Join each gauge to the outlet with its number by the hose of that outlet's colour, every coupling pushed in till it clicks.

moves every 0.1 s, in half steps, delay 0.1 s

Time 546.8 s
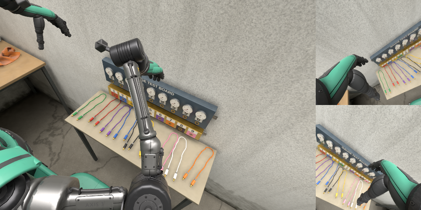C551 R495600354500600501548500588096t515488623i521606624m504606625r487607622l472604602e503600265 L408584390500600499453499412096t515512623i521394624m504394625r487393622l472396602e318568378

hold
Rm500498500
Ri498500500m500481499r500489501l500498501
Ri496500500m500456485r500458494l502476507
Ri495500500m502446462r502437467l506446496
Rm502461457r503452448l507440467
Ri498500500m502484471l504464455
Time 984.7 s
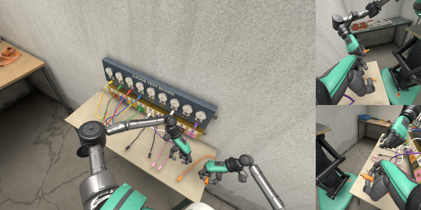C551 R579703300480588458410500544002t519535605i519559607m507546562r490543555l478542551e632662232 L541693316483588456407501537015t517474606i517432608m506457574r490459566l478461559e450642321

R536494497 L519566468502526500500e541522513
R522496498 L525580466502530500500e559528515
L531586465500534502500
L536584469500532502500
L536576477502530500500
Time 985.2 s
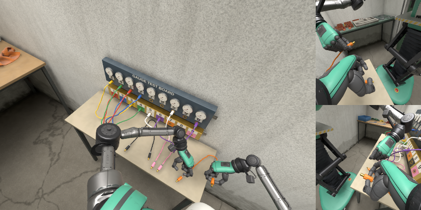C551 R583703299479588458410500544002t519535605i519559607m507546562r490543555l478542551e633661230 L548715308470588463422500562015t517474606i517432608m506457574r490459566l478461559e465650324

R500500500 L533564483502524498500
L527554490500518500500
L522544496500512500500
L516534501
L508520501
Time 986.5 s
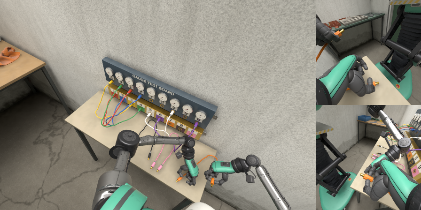C551 R583703299479588458410500544002t519535605i519559607m507546562r490543555l478542551e633661230 L554727306466588467430500571015t517474606i517432608m506457574r490459566l478461559e479658323

hold
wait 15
L495514506500514500500e518498501
L489528513500526500500
L489540515500532500500
L489542513500530500500
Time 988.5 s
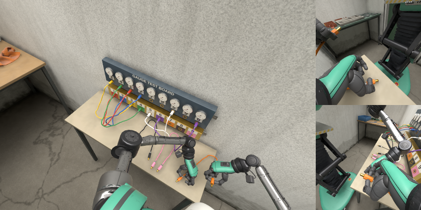C551 R583703299479588458410500544002t519535605i519559607m507546562r490543555l478542551e633661230 L552732309462588472441500581015t517474606i517432608m506457574r490459566l478461559e485660322

L491540511500524500500
L495534506500514500500
L498528502
L498520502502502500500
hold
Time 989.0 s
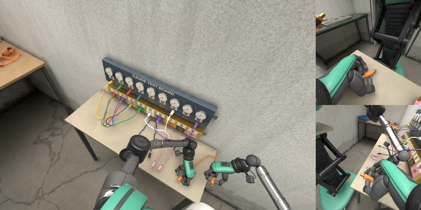C551 R583703299479588458410500544002t519535605i518559607m507546562r490543555l478542551e633661230 L551740310460588477451500587015t517474606i517432608m506457573r490459566l478461559e491663319

hold
hold
Lm500500502
hold
hold
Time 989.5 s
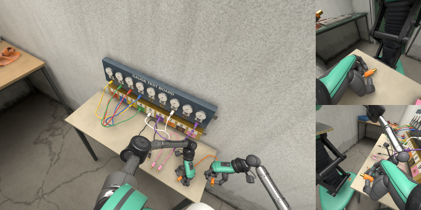C551 R584703299479588458410500544002t519535605i518559607m507546562r490543555l478542551e633661230 L551741311460589477451500587015t517474606i517432608m506457573r490459566l478461559e492663319

Lm501499502
hold
hold
Lm500500502
L498502498
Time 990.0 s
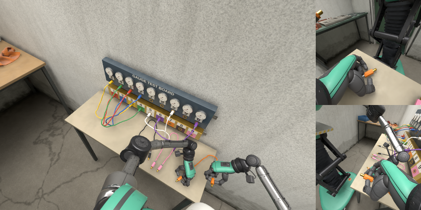C551 R584703299479588458410500544002t519535605i518559607m507546562r490543555l478542551e633661230 L551741311460589477451500587016t517474606i517432608m507456574r490459566l478461559e492663319

Lt500499500i500501500m499500502
Lt500494500i501507500m499500501
L498502500t500490500i501509500m499500500
Lt501490497i502509496m500500498r500500499l501500499
Lt503480489i504518488m500500497r500500497l501500497
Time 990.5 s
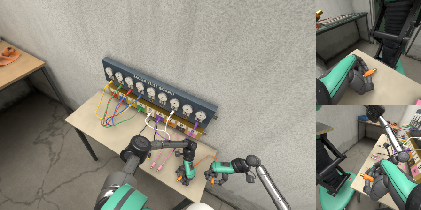C551 R583703299479588458410500544002t519535605i518559607m507546562r490543555l478542551e633661230 L551741311460589478451500587004t518467606i519440606m506456573r490459565l479461559e492663319

Lt504471480i506525480m500500497
Lm500500497r500500497l501500497
Lt503474483i506525482m500500497r500500497
Lt502479487i505524485m500500497l501499498
Lt502483490i505521487m500500497r500500497l500500498
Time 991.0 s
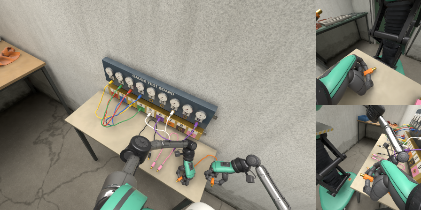C551 R583703299479588458410500544002t519535605i518559607m507546562r490543555l478542551e633661230 L551741310460589477451500587000t518463604i518439607m506456568r490460561l479460555e491663319

Lt502487493i504518490m500500497l500500498
Lt501490495i503514493m500500497r500499497l500500498
Lt501490495m500500497r500499497l500499498
Li502513493m500499498
Lt502490495i499512493r500499499l500499499
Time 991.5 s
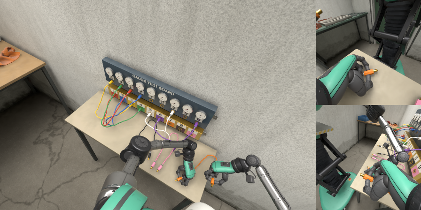C551 R583703299479588458410500544002t519535605i518559607m507546562r490543555l478542551e633661230 L551741310460589477451500587002t517464605i522440607m506456563r490459557l479460552e491663319

L500496500l500499499
L500490500i500511493r499498499
L500478500t503490495
L498466498
L495456490500494500500
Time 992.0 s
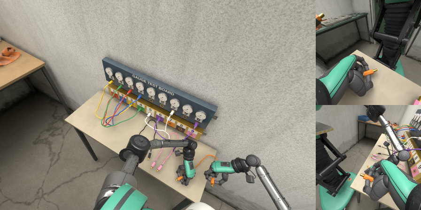C551 R584703299479588458410500544002t519535605i518559607m507546562r490543555l478542551e633661230 L551736310460589477451500587002t518465605i521440607m506455563r490457556l478459551e490662320

L491454483500488500500e457474516
L486462477500486500500
L486476477500488500500
L491488483498490500500
hold
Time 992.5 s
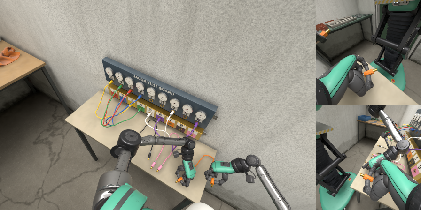C551 R583703299479588458410500544002t519535605i518559607m507546562r490543555l478542551e633661230 L548729305462589474442500582002t518465605i521440607m506455563r490457556l478459551e480658323

hold
hold
hold
hold
hold
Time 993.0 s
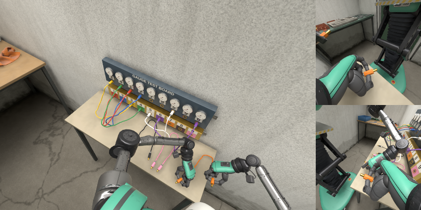C551 R583703299479588458410500544002t519535605i518559607m507546562r490543555l478542551e633661230 L548729305462588473442500581002t518465605i521440607m506455563r490457556l478459551e479658323

hold
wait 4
Lt503489495i500512493
hold
hold
Li502511494
